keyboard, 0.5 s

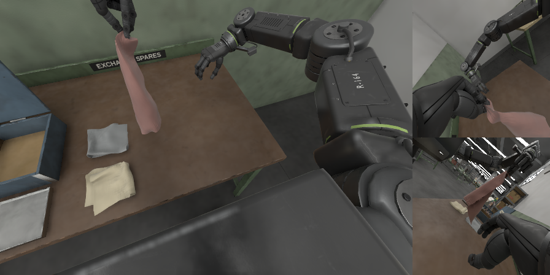R 1 363 486, -33 93 -18, -81 -37 -46, 41, tips 13 13 104, 20 66 105, 5 66 105, -8 34 55, -18 33 50. L -163 152 343, 0 100 0, -87 -1 -50, 0, tips 10 -36 104, 20 -40 105, 5 -42 106, -9 -36 47, -18 -35 43. Base. Head -20 58. Camera 545, 0 85 53, 100 0 0

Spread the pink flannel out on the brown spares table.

R> x1 L> d14 f4 s8 e15
